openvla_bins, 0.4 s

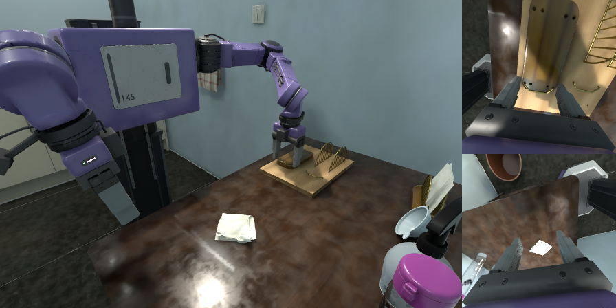R -181 77 384, 21 80 57, -60 -35 72, 69. L 188 15 801, 1 89 46, 68 33 -66, 72. Base. Camera 419, -1 -89 -45

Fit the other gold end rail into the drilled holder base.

128 128 128 128 128 128 188 158 122 98 127 128 128 195 128 128 128
